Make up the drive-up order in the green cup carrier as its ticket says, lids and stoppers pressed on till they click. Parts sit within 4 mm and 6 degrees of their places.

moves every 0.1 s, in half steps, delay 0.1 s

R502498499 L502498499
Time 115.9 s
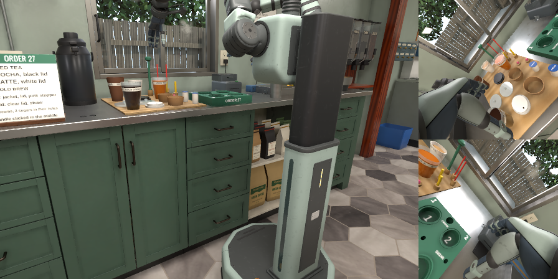C518 R539488622501600500448500585080t513490603i518589604m503590605r489590602e614419576 L451481528500600499552499415081t513510603i518411604m503411605r489410602e522412509

R502494499 L502494499
R502480499e498484501 L503480497e498484501
R503462497e498466501 L503462497e498466501
R503448497e497454500 L503448497e500454500
R503448497e497456500 L503448497e500456500
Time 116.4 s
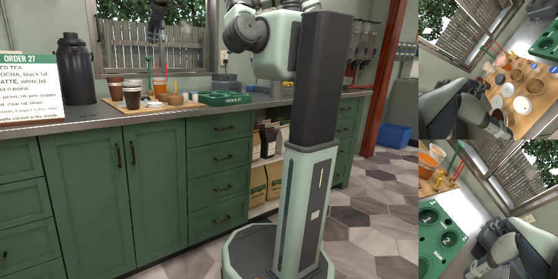C518 R539483622501600500448501585080t513490603i518589604m503590605r489590602e614415576 L451475528500600499552499415081t513510603i518411604m503411605r489410602e522408509

R502452499e497458500 L502452499e498458501
R502456499e497460503 L502456499e498458501
R502466499e497462505 L502466499e495460504
R502482499e495474507 L502480499e495472507
hold
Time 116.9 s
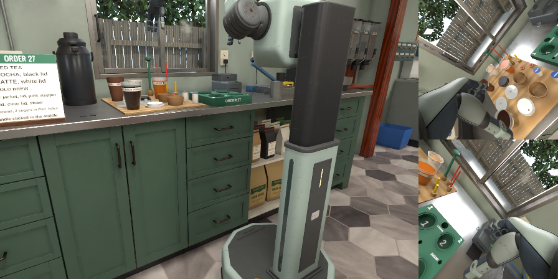C518 R539472622501600500448501585080t513490603i518589604m503590605r489590602e614404576 L451464528500600499552499415081t513510603i518411604m503411605r489410602e522397509

hold
hold
hold
hold
L503498497 B499503493
R503498497 B498508478
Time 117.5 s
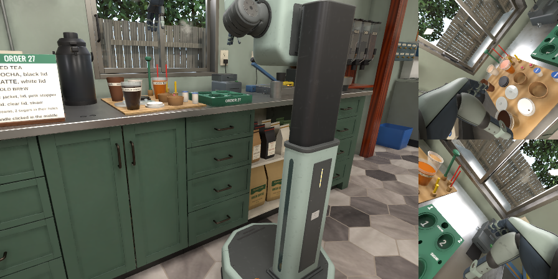C518 R539472622501600500448501585080t513490603i518589604m503590605r489590602e614402576 L451464528500600499552499415081t513510603i518411604m503411605r489410602e522396509

B497514459
B497520444
B497523436
B496524434
B496522438
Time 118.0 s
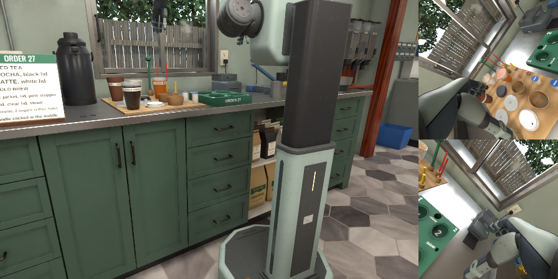C518 R554472623501600500461501592080t513490603i518589604m503590605r489590602e621402566 L453464543500600499539499408081t513510603i518411604m503411605r489410602e519396514

B497519448
B498513463
B499506482
hold
hold
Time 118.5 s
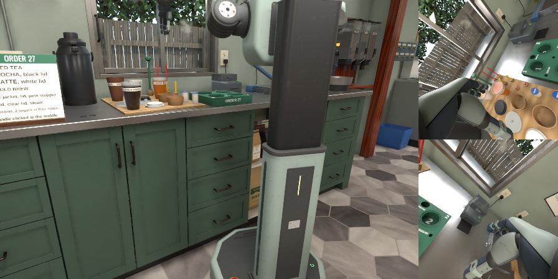C518 R569472620501600500477501597080t513490603i518589604m503590605r489590602e626402554 L456465559500600499523499403081t513510603i518411604m503411605r489410602e518396519

R504498498
hold
hold
hold
hold
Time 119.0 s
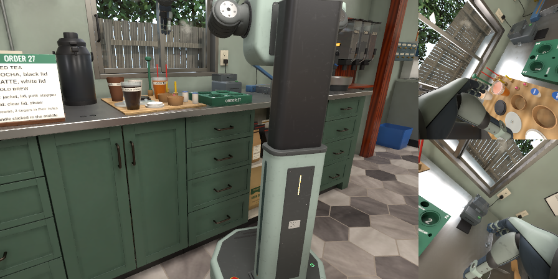C518 R569472621501600500477501597080t513490603i518589604m503590605r489590602e626402554 L456464559500600499524499403081t513510603i518411604m503411605r489410602e518396519

hold
hold
hold
Li501500500r500513501
Li502500500m501500500r500537494
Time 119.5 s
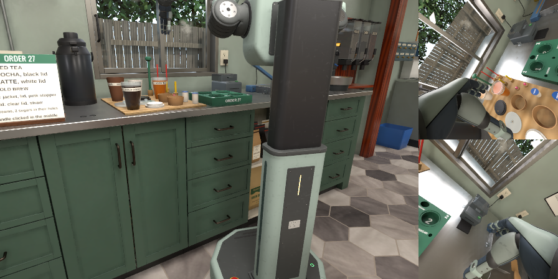C518 R569472621501600500477501597080t513490603i518589604m503590605r489590602e626402554 L456464559500600499524499403081t513510603i518411604m503411605r489410602e518396519

Lm502500500r502553471
Lr502542456
Lr502521463
hold
Lr500501494
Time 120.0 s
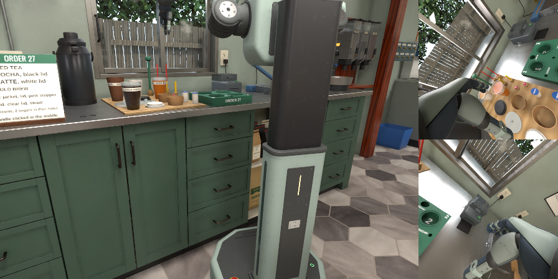C518 R569472621501600500477501597080t513490603i518589604m503590605r489590602e626402554 L456464559500600499524499403081t513510603i520411604m505411605r491466564e518396519

Lt500499500i500504501m500501500r500500495
R507498497 L501498513t500496501i500507501m500504500
R515498495 L500500533500502500500t500493501i500510501m500508500
R529500495 L502516560t500490501i500510500m500510500
R542500493 L500534583502504501500t500489501i500511500m500511500
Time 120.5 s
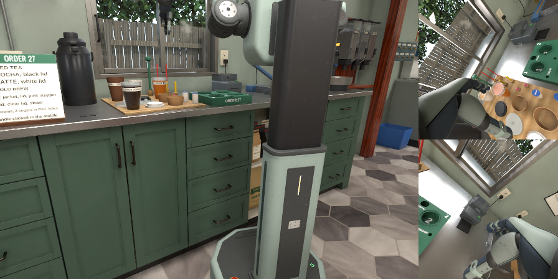C518 R570471620501600500477500597080t513490603i518589604m503590605r489590602e627402554 L456464562500600499523499403078t513507604i520418605m505414605r491466555e517396520

R555500492 L501550595502504501500t500489500i500511500m500511500
R566498490 L500558597502504501500t500489500i500511500m500512500
R574498488 L500562593500504500500t500489500i500511500m500512500
R580498487 L500564590502504501500t500489500i500505500m500512500
R582498486 L501566588502504501500t500490500i500505500m500505500
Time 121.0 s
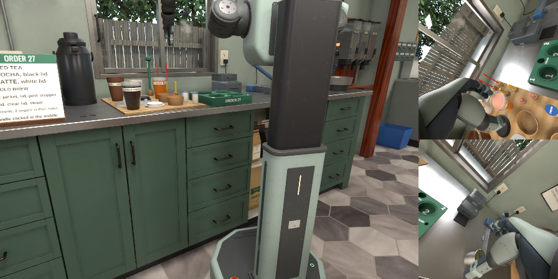C518 R584472619500600499477501597080t513490603i518589604m503590605r489590602e640402550 L456478586500600499520499402045t513491605i520435605m505432605r491466555e511405532

R585498485 L501570588502504501500t500497500i500504500m500505500e470564554
R584498487 L499572587t500497500m500503500e468570553
R581498488e568530479 L497576583502502501500t500497499
R577498487e570542487 L498578577503504499500t501482495i499509498m500509497r500499499
R572498487e568552493 L498582570t500498500i501500500m500501500r501500500
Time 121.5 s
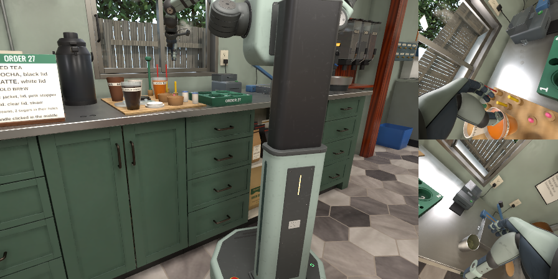C518 R606472616500600499476501597080t513490603i518589604m503590605r489590602e658407542 L455496609500600499517499401029t513482605i520441605m505440605r491466555e504421545

R562498487e556550498 L498578556502502501500i501499500
R551498490e544544497 L499570539r500500501
R536498492e529534499 L499554521502502501500i500498500
R524498492e516522501 L499538509m500499500
R513498494e505510503 L499520502
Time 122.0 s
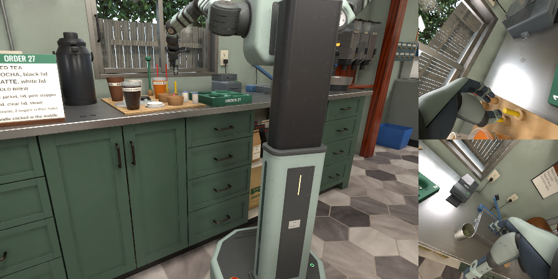C518 R621472614500600499476501597080t513490603i518589604m503590605r489590602e673419540 L455516623500600500514500401026t513480605i520441605m505441605r492466556e497437552

Re500502504
R499498497
hold
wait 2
L500498496
R499496494 L500498493
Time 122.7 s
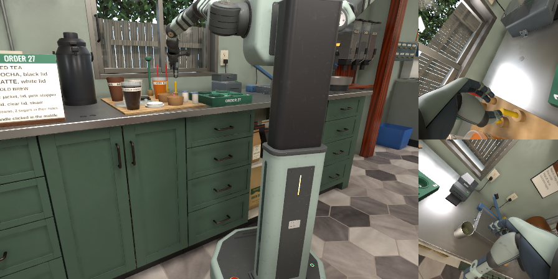C518 R623472613500600499476501597080t513490603i518589604m503590605r489590602e674421540 L455518624500600500514500401027t513480605i520441605m505441605r492466556e496439552

hold
hold
L499498497
hold
hold
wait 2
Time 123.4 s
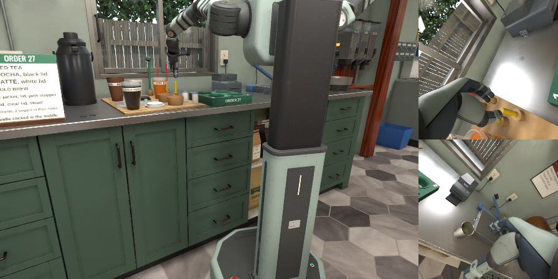C518 R623471613500600499476501597080t513490603i518589604m503590605r489590602e674421540 L455518623500600500514500401027t513480605i520441605m505441605r492466556e496439552

hold
L498514492
L498530489
L496542491
L496544495500500500500
L498546496
L500542496
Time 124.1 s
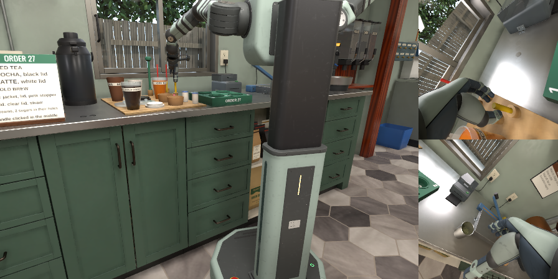C518 R623471613500600499476501597080t513490603i518589604m503590605r489590602e674421540 L455526622500600500514500401027t513480605i520441605m505441605r492466556e495443553

L502534497
L500524496
L499512497
hold
hold
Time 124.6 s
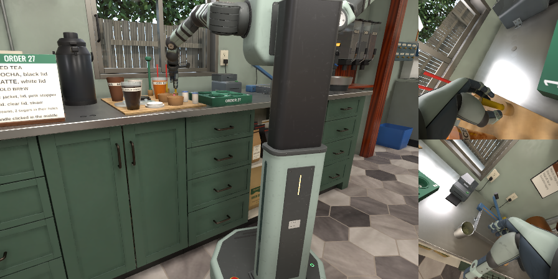C518 R623471613500600499476501597080t513490603i518589604m503590605r489590602e674421540 L455534622500600500514500401027t513480605i520441605m505441605r492466556e494448554

hold
L499496497t500496500i500503500m500503500
L498496499t500494500i500504500m500505500
Li500504500
Lt500495500i500504500m500505500
Lt500495500i500504500m500505500
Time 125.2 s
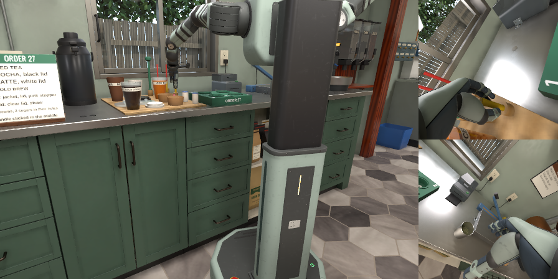C518 R623471613500600499476501597080t513490603i518589604m503590605r489590602e674421540 L454534622500600500514500401017t513475605i520445605m505445605r492466556e494449554

Lt500495500i500504500m500505500
Lt500495500i500505500m500505500
Lt500495500i500505500m500505500
Lt500499500i500505500m500503500
Li500505500m500500499
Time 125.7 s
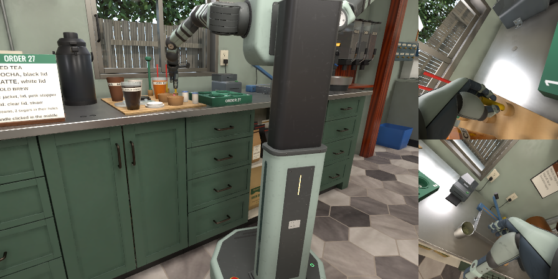C518 R623471613500600499476501597080t513490603i518589604m503590605r489590602e674421540 L454534622500600500514500401006t513470605i520451606m505451606r492466556e494449554

Lt500494498i499501499m500502498
Lt501488496i499502499m500504498r500500498
hold
Lt501491497i499503499r500500497
L500500496i499504498m500505498
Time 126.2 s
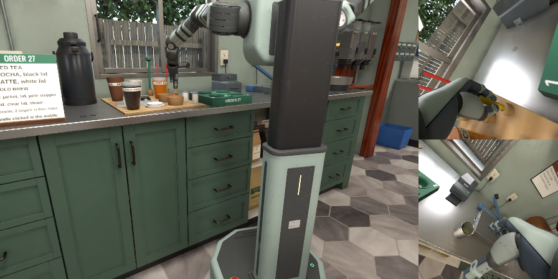C518 R623471613500600499476501597080t513490603i518589604m503590605r489590602e674421540 L454534622500600500514500401005t513468604i520451606m505451605r492466554e494449554

Lr500500498
Lr500500498
L501496498
L501478498t500492497r500500498
L499458497
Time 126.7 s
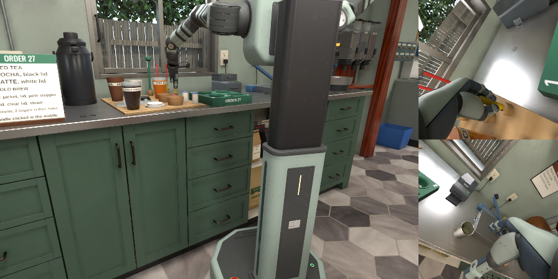C518 R623471613500600499476501597080t513490603i518589604m503590605r489590602e674421540 L455534622500600500514500401005t513469604i520451605m506452605r492466551e494449554

L500444496r500500498
L508444491
L530452479
L551464464r500499499
L572476451
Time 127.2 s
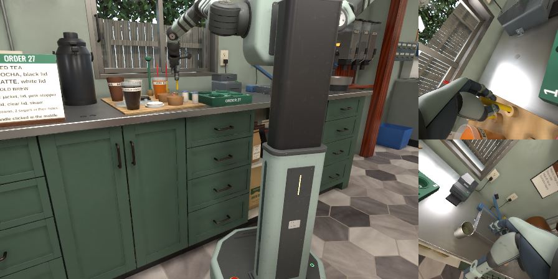C518 R622471613500600499476501597080t513490603i518589604m503590605r489590602e674421540 L458521619500600500514500401005t513469604i520451605m506452605r492466549e498439553

L584484442
L590492436e569444480
L591498435t499492498r500499499e549436467
L586504436e532440464
L582508438e521450466
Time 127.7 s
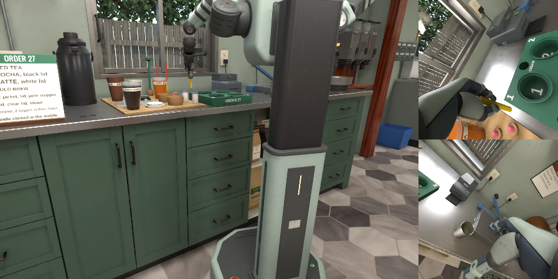C518 R623472613500600499476501597080t513490603i518589604m503590605r489590602e674421540 L481518605500600500514500401005t513469604i520451605m506452605r492464548e517423548

L571512448e508462472
L557516458e498474480
L539518472e494490491
L522518483t500491497m499505498e493500500
L508510491
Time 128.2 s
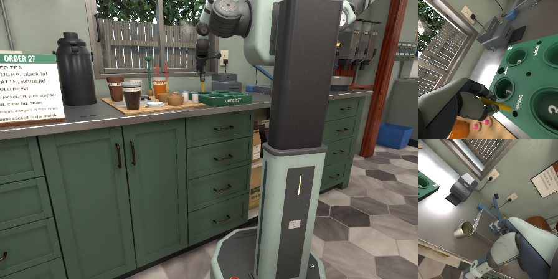C518 R623472613500600499476501597080t513490603i518589604m503590605r489590602e674421540 L496522594500600500514500401005t513469605i520451605m506452605r492464547e519414541

L502504494t500490497r500500499
hold
hold
hold
hold
hold
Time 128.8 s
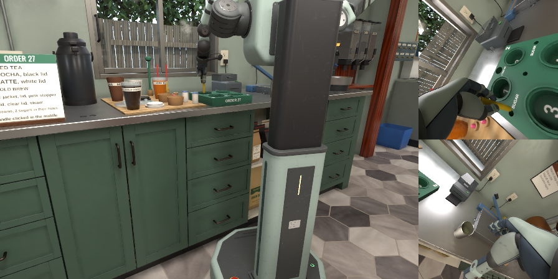C518 R623471613500600499476501597080t513490603i518589604m503590605r489590602e674421540 L497523593500600500514500401004t513468605i520451605m505452605r492464547e519414542

hold
hold
L497500498
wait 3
L493504493
L488510490e473504504
L490514489e467504503
L493512493e472506503
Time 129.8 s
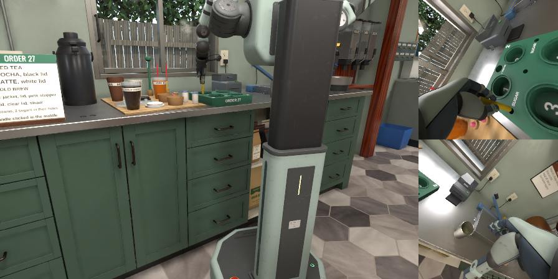C518 R623471613500600499476501597080t513490603i518589604m503590605r489590602e674421540 L495525593500600500514500401004t513468605i520451605m505452605r492464547e517415542

L496512495
L499508497
L501504498
hold
hold
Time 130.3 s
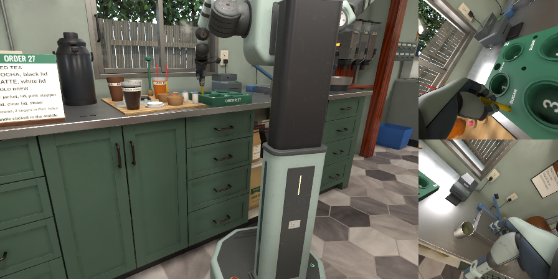C518 R623472613500600499476501597080t513490603i518589604m503590605r489590602e674421540 L495527592500600500514500401004t513468605i520451605m505452605r492464547e513416543

L498500496
hold
hold
L499510497502500501500t499491497
L500522496
L500528496503500502500
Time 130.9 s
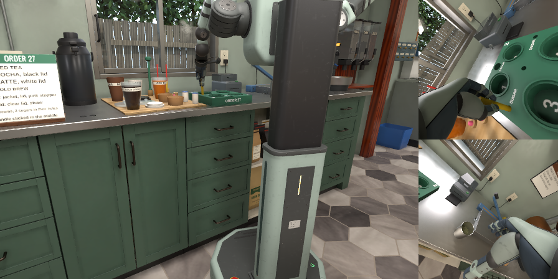C518 R623471613500600499476501597080t513490603i518589604m503590605r489590602e674421540 L495528592499600500514500401004t513468605i520451605m505452605r492464547e513416543

L499526497
L500524496503500502500
L500520496i499505499
L499512494t499490497
Lm500506498
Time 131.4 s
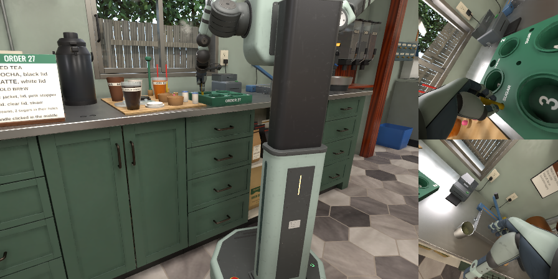C518 R623472613500600499476501597080t513490603i518589604m503590605r489590602e674421540 L495535592498600502514503401004t513468605i520451605m505452605r492464547e513422547

Lt499490496
hold
Lt500492498i500504499m500504498
Lt500497499i500501499m500501499
Lt500500501i500499500m500499500
Lt500501500
Li499499500m500499500
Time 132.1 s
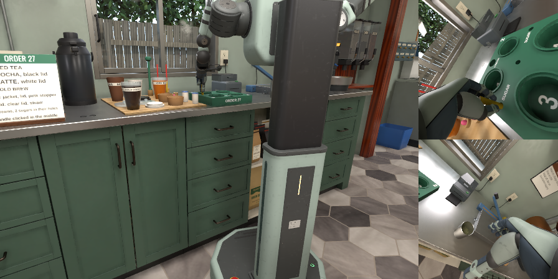C518 R623472613500600499476501597080t513490603i518589604m503590605r489590602e674421540 L495535592498600502514503401006t513469605i520451605m505451606r492464547e512422547

L498500499t500501500i500499500m500499500
Lt500503500i500497500m500497500
Lt500508500i500493500m500493500r500501502
Lt500511499i500491500m500491500r500502505
Li500493500r500502506
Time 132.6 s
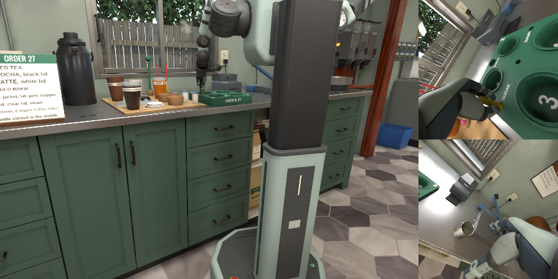C518 R623472613500600499476501597080t513490603i518589604m503590605r489590602e674421540 L495535592498600502514503401013t513472605i520447606m505447606r492464547e512422547

Lt500505500i500497500r500501505
Lr500500504
Lr500500503
hold
hold
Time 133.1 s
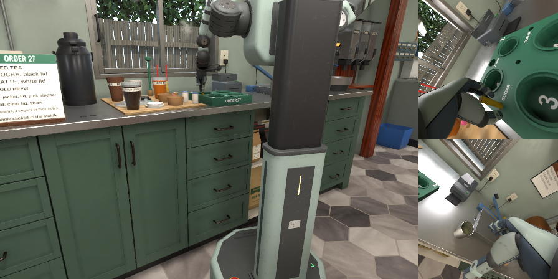C518 R623471613500600499476501597080t513490603i518589604m503590605r489590602e674421540 L495535592498600502514503401028t512481605i520441606m505440606r492466554e512422547

hold
L499480497i500499500
L499458497t500504500i500496500m500496500
L499442497t500507500i500493500m500493500
L498438496t500509500i500491500m500491500
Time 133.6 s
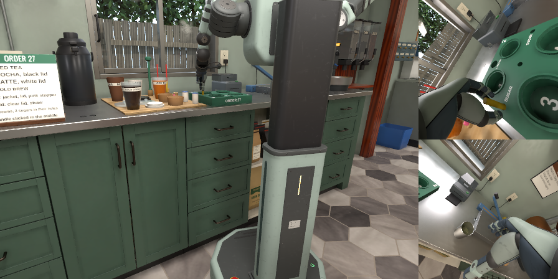C518 R623472613500600499476501597080t513490603i518589604m503590605r489590602e674421540 L495531592498600502514503401029t512482605i520440606m505440606r492466555e513419545

L494444494
L488456493
L466478483498500499500
L440496471
L424514463497500498500
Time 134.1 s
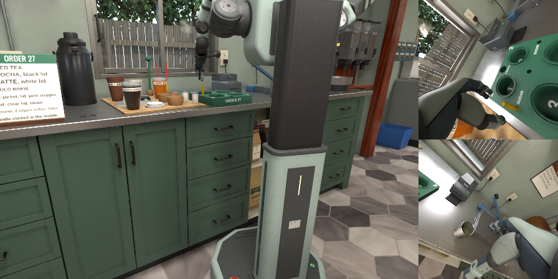C518 R623471613500600499476501597080t513490603i518589604m503590605r489590602e674421540 L492519590498600502514502401047t512490605i520431606m505431606r492466555e513410538

L418524462
L429530467499500497500
L446532473499500497500
L467528481
L483522489
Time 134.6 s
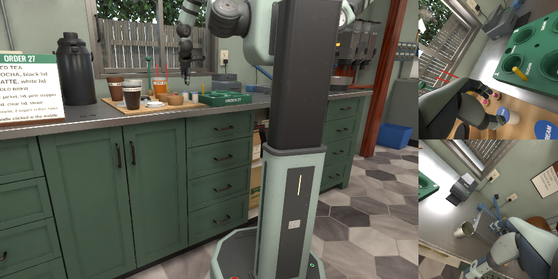C518 R622471613500600499476501597080t513490603i518589604m503590605r489590602e674421540 L474525582500600500514500401047t512490605i520431606m505431606r492466555e494414537

L494512494
hold
hold
hold
hold
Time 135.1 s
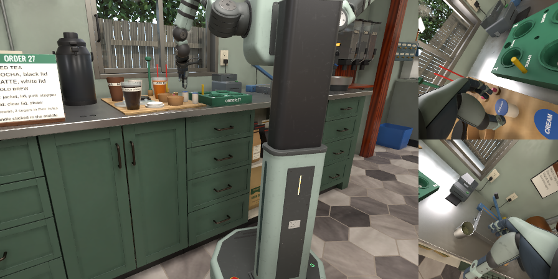C518 R623471613500600499476501597080t513490603i518589604m503590605r489590602e674421540 L472529581500600500514500401047t512490605i520431606m505431606r492466555e491417538

hold
L503498499
hold
hold
hold
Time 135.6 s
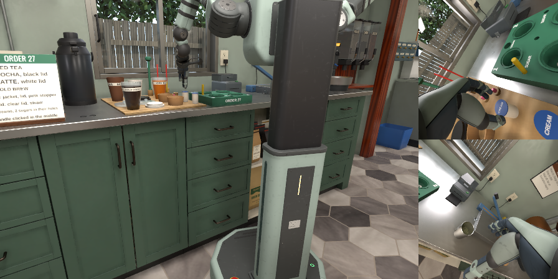C518 R623471613500600499476501597080t513490603i518589604m503590605r489590602e674421540 L473528581500600500514500401047t512490605i520431606m505431606r492466555e492416538

hold
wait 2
L497520498
L496540500500498500500
L497546498
L498536499500500500500
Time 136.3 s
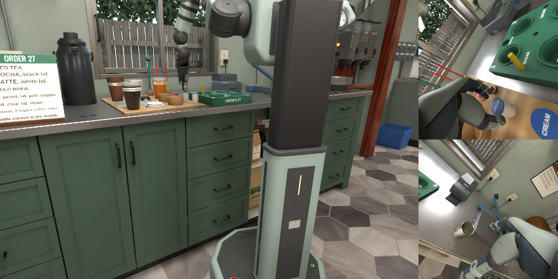C518 R623471613500600499476501597080t513490603i518589604m503590605r489590602e674421540 L472534581500600500515500401047t512490605i520431606m505431606r492466555e490420540

L499520497
hold
hold
hold
L501498498t500498500i500502500m500502500
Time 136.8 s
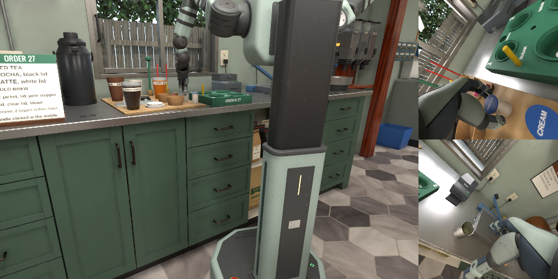C518 R623471613500600499476501597080t513490603i518589604m503590605r489590602e674421540 L472537581500600500514500401047t512490605i520431606m505431606r492466555e489424542

L500498500t500495500i500505500m500506500
hold
Lt500496500i500505500m500506500
Lt500496500i500506500m500506500
Lt500495500i500506500m500506500
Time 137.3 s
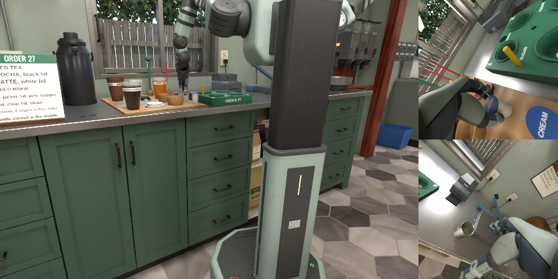C518 R623471613500600499476501597080t513490603i518589604m503590605r489590602e674421540 L472537582500600500515500401036t513486605i520436606m505437606r492466555e489424542

Lt500495500i500506500m500506500
L501498498t500494500i500506500m500506500
Lt500499499i500506499m500501499
Lt500495499i500502500m500503499
Lt501489498i499503499m500505498r500500499
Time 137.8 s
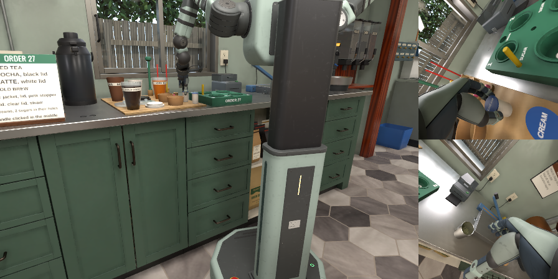C518 R623471613500600499476501597080t513490603i518589604m503590605r489590602e674421540 L472537582500600500515500401027t512483605i520444606m505443606r492466555e489423542

L498500496t501484496i499505498m500507497r500500497
Lt501487497i499505498m500505498
L498500496m500506498
Lr500500498
Li499506499r500500498
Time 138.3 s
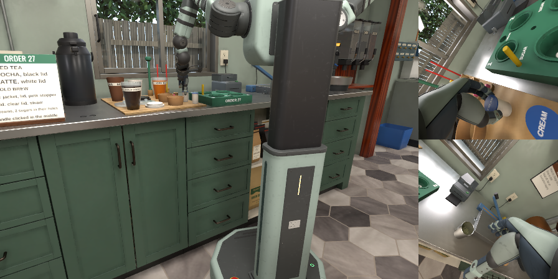C518 R623471613500600499476501597080t513490603i518589604m503590605r489590602e674421540 L472537581500600500514500401025t513481605i520443605m505443605r492466552e489424542

Lr500500498
L499494497t500488497r500500498
L499478497r500500498
L503458502t500487497i499507498r500499498
L516442520m500507497r500499498
L533436542t501487497
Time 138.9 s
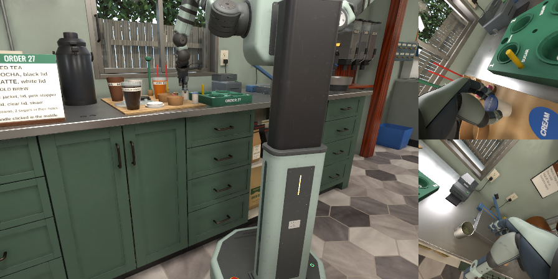C518 R622471613500600499476501597080t513490603i518589604m503590605r489590602e674421540 L472533582500600500515500401025t513480604i520443605m505443606r492466549e490420540

L546446565r500499499
L555462578m500507498
L558478584
L559486587
L558492584501500498500
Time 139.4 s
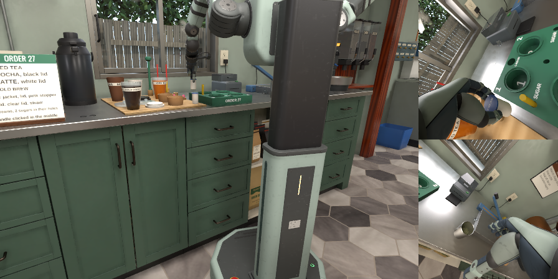C518 R623472613500600499476501597080t513490603i518589604m503590605r489590602e674421540 L484522598500600500515500401025t513481604i520443605m505443605r492465547e505415541

L559498582
L557504581
L555508578
L545512567
L535516553e504544524
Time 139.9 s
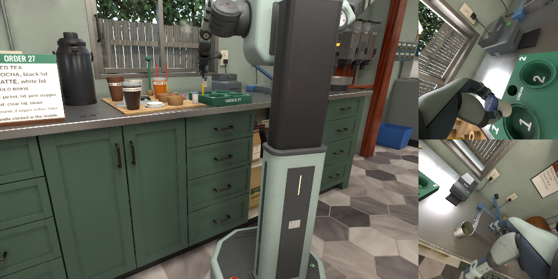C518 R623471613500600499476501597080t513490603i518589604m503590605r489590602e674421540 L500522621501600500515500401025t513481604i520443605m505443605r492464547e514423548

L524518534e495536518
L510514518
L504508505
hold
hold
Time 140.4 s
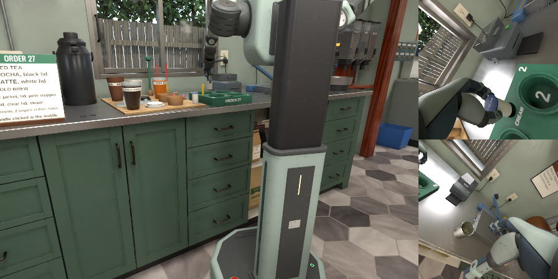C518 R623471613500600499476501597080t513490603i518589604m503590605r489590602e674421540 L505526630501600500515500401025t513481604i520443605m505443605r492464547e515430552

hold
hold
hold
L495498497
hold
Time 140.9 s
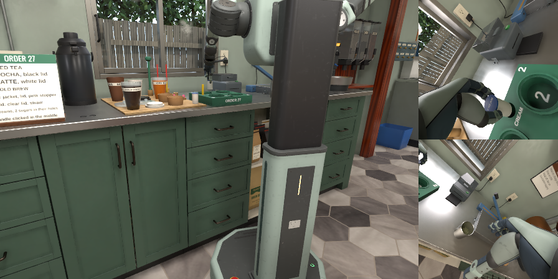C518 R623472613500600499476501597080t513490603i518589604m503590605r489590602e674421540 L506526630500600500514500401025t513481604i520443605m505443605r492464547e515430552

hold
L498500496
hold
hold
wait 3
L501512498
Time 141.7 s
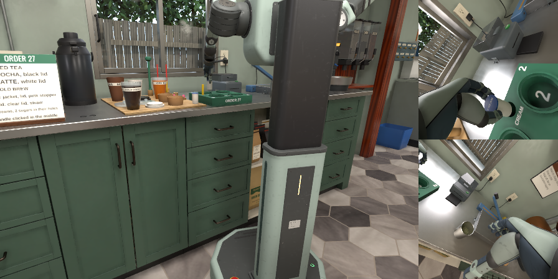C518 R623471613500600499476501597080t513490603i518589604m503590605r489590602e674421540 L505527630500600500515500401025t513481604i520443605m505443605r492464547e514430552

L501526498
L502534497
L499534497
L499532497
L498532496
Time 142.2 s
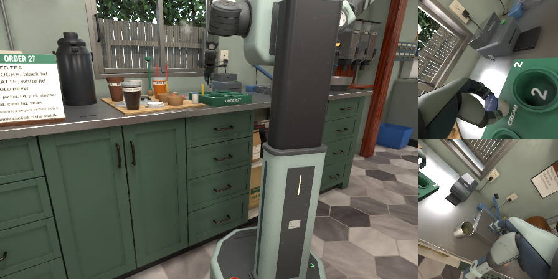C518 R623472613500600499476501597080t513490603i518589604m503590605r489590602e674421540 L506534630500600500514500401025t513481604i520443605m505443605r492464547e514435554

L499524497
L499518497
L499508497
hold
hold
